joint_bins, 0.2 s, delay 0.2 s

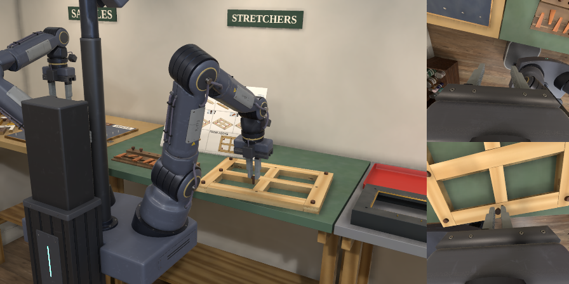R joints 4 -14 -12 126 -24 55 -7, 292 -335 77, 16 0 -99, 2 -100 1, 13. L joints -27 -31 -24 100 -34 108 2, 201 398 240, 0 0 -100, 12 -99 0, 59. Torso joints 452. Base. Camera -840 -816 560, 83 46 -30, 49 -87 2

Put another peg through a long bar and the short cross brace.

128 130 128 129 128 126 128 0 128 128 128 128 128 128 128 136 128 128 128 128
